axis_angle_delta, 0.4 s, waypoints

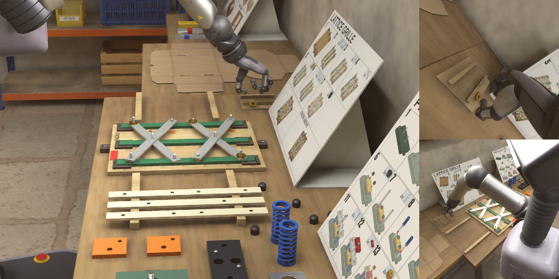R 615 -189 39, 0 0 -100, 97 -24 0, 18, tips 14 18 91, 14 60 91, 6 36 62, -8 34 55. Base. Camera -46 -1701 628, 31 86 -40, 94 -33 1

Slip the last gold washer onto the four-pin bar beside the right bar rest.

position: 0.0 0.0 -2.8; rotation: -0.05 -0.46 -0.89 1.0; gripper: 1.9; thumb: 0.0 0.0 0.0; index: 0.0 0.0 0.0; middle: 0.0 0.0 0.0; ring: 0.0 0.0 0.0
base: 0.1 0.1 0.0
